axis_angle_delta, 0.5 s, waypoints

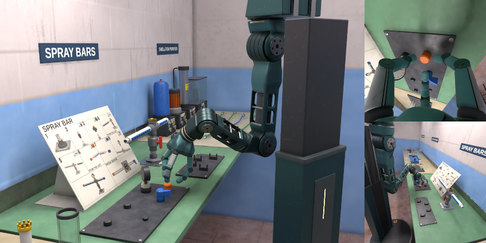R 216 318 60, 15 30 -94, -99 -2 -17, 44, tips 0 -30 153, 26 15 152, -26 15 153. Base. Camera -782 1040 504, 77 -60 -20, -62 -79 -1

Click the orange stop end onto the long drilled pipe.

position: 0.4 0.9 -2.6; rotation: 0.91 -0.36 -0.20 0.1; gripper: 4.4; thumb: 0.0 0.0 0.0; index: 0.0 0.0 0.0; middle: 0.0 0.0 0.0
base: 0.0 0.0 0.0
